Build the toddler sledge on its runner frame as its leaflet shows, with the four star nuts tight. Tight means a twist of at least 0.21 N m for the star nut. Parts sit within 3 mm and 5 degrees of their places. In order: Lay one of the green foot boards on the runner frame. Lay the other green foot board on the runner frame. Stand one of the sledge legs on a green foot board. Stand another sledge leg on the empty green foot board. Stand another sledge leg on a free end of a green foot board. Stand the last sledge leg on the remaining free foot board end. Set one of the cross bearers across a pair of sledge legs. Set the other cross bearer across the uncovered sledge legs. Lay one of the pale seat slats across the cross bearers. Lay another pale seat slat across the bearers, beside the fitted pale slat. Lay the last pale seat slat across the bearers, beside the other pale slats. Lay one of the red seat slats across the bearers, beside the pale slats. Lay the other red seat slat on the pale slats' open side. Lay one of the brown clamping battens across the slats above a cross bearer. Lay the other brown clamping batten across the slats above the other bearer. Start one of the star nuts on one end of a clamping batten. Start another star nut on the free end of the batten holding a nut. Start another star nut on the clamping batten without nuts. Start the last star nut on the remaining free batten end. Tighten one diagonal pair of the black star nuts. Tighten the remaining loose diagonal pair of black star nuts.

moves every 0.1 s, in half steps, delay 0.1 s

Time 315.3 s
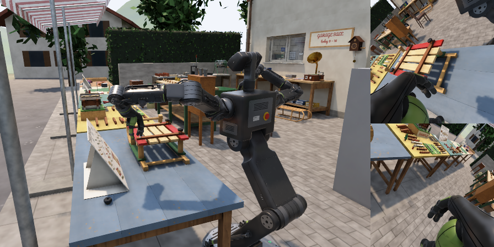C515 R613569724500600500433500574042t515518624i524575625m506575625r490540566l478539560e691559684 L446586525501600500468500405045t515483624i523424625m506423625r490460566l478461559e507534503

L480500465500462500500e508528484
L480498465500462500500e507526486
L480498465498462499500e509520489
L480498465500462500500e508514491
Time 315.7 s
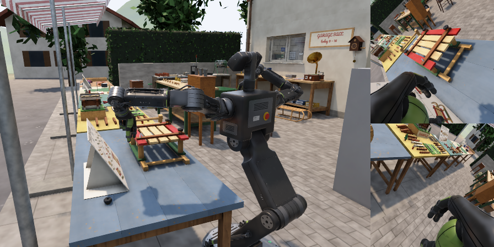C515 R613569724500600500433500574042t515518624i524575625m506575625r490540566l478539560e691559684 L441586517501600500496500400045t515483624i523424625m506423625r490460566l478461559e510540499

L480498465499462502500e509516489
L480498465499462502500e511514490
L479498467500462500500e508504496
L479498467500464500500
